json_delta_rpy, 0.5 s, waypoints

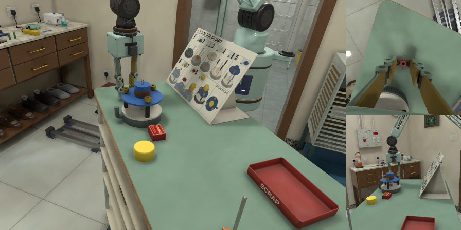R 655 -420 34, 0 1 -100, -87 50 0, 38. Camera 1507 66 499, -82 -26 -50, -35 93 8

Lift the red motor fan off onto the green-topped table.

{"arm": {"position": {"x": 0.0, "y": 0.4, "z": -4.5}, "rotation": {"roll": -0.4, "pitch": 0.2, "yaw": 0.0}, "grip": 0.31}}
